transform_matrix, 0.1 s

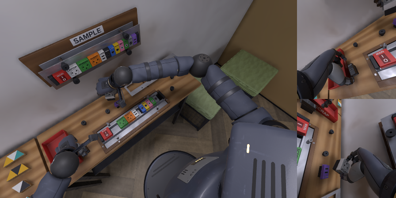R 605 113 108, 31 -15 -94, 43 90 0, 25, tips 15 19 124, 16 73 125, 7 44 65, -10 41 58, -22 40 53. L 444 339 74, 0 0 -100, -97 -23 0, 44, tips 15 -6 124, 15 -87 125, 6 -43 74, -10 -41 66, -22 -39 59. Base. Camera 181 132 711, 41 -25 -88, -54 -84 -2
right matrix: -0.848 0.431 0.309 0.605 0.404 0.902 -0.150 0.113 -0.343 -0.002 -0.939 0.108; gripper: 0.025; thumb: 0.015 0.019 0.124; index: 0.016 0.073 0.125; middle: 0.007 0.044 0.065; ring: -0.010 0.041 0.058; little: -0.022 0.040 0.053
left matrix: 0.226 -0.974 -0.001 0.444 -0.974 -0.226 0.005 0.339 -0.005 0.000 -1.000 0.074; gripper: 0.044; thumb: 0.015 -0.006 0.124; index: 0.015 -0.087 0.125; middle: 0.006 -0.043 0.074; ring: -0.010 -0.041 0.066; little: -0.022 -0.039 0.059
base: 0.000 0.000 0.000

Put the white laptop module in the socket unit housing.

right matrix: -0.935 0.097 0.341 0.580 0.090 0.995 -0.035 0.122 -0.343 -0.002 -0.939 0.107; gripper: 0.010; thumb: 0.017 0.038 0.120; index: 0.018 0.053 0.120; middle: 0.007 0.045 0.063; ring: -0.010 0.041 0.057; little: -0.021 0.041 0.052
left matrix: 0.226 -0.974 -0.001 0.444 -0.974 -0.226 0.005 0.339 -0.005 -0.001 -1.000 0.074; thumb: 0.014 -0.006 0.124; middle: 0.006 -0.044 0.074; ring: -0.010 -0.041 0.065; little: -0.021 -0.039 0.059
